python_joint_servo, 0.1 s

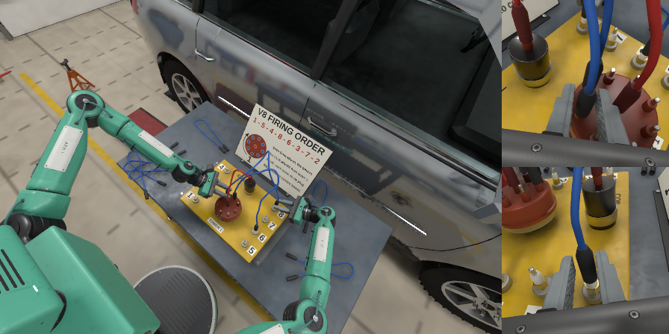R joints 71 32 -82 51 -32 80 -100, 707 -163 103, -22 90 -38, 97 24 0, 22. L joints 106 36 -128 115 24 -13 -106, 589 24 145, 41 -70 -58, -87 -50 -1, 23. Torso joints 699. Base. Camera 305 -279 1023, 43 30 -85, 64 -76 6
right.servo_j([1.233, 0.566, -1.432, 0.895, -0.559, 1.405, -1.741])
right.gripper.move(0.022)
left.servo_j([1.845, 0.627, -2.229, 2.004, 0.413, -0.232, -1.852])
left.gripper.move(0.023)
torso.move(0.699)
base.move(0.000, 0.000, 0.000)

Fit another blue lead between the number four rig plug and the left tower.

right.servo_j([1.234, 0.563, -1.432, 0.887, -0.559, 1.410, -1.742])
right.gripper.move(0.030)
left.servo_j([1.844, 0.630, -2.230, 2.006, 0.412, -0.232, -1.853])
left.gripper.move(0.031)
